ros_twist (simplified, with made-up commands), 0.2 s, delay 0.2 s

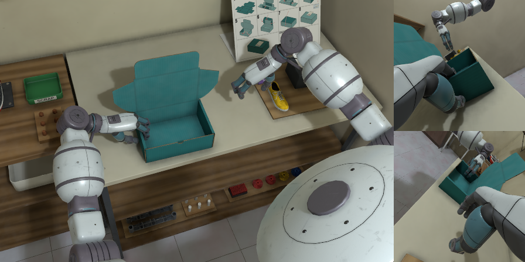R 815 -312 942, 18 -8 -98, 3 100 -7, 70, tips 21 13 153, 30 103 154, 6 103 154. L 808 117 838, 2 -42 -90, -3 90 -43, 16, tips 21 -44 152, 30 -79 154, 5 -81 154. Base. Camera -12 283 1995, 54 -26 -80, -35 -94 7

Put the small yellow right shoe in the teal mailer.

right_twist: {linear: {x: 0.048, y: -0.229, z: -0.032}, angular: {x: -0.04, y: -0.18, z: 0.08}}
right_gripper: {position: 0.070}
right_thumb: {thumb_x: 0.000, thumb_y: 0.000, thumb_z: 0.000}
right_index: {index_x: 0.000, index_y: 0.000, index_z: 0.000}
right_middle: {middle_x: 0.000, middle_y: 0.000, middle_z: 0.000}
left_twist: {linear: {x: -0.002, y: -0.010, z: 0.073}, angular: {x: 0.00, y: 0.00, z: 0.00}}
left_gripper: {position: 0.057}
left_thumb: {thumb_x: 0.003, thumb_y: 0.039, thumb_z: -0.004}
left_index: {index_x: 0.000, index_y: -0.036, index_z: -0.001}
left_middle: {middle_x: 0.000, middle_y: -0.034, middle_z: -0.002}
cmd_vel: {linear: {x: 0.000, y: 0.000}, angular: {z: 0.00}}
